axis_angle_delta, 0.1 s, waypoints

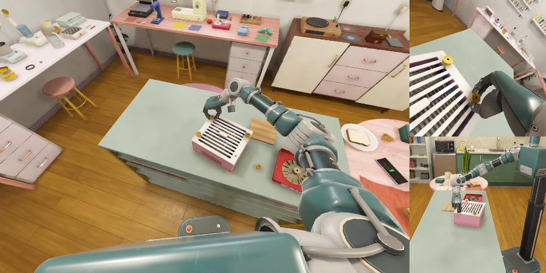R 619 -90 131, 0 0 -100, 28 96 0, 18, tips 15 29 124, 24 61 126, 6 62 125, -9 40 60, -21 40 54. Base. Head -5 58. Camera 123 -9 738, 53 -4 -85, -9 -100 0

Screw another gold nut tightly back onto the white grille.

position: 0.2 0.0 0.0; rotation: 0.02 -0.04 -1.00 13.2; gripper: 0.4; thumb: 0.2 1.7 -0.5; index: -0.2 -1.0 -0.4; middle: 0.0 -0.9 -0.4; ring: 0.0 0.0 -0.1; little: 0.0 0.0 -0.2
base: 0.0 0.0 0.0
head: 0.1 -0.2
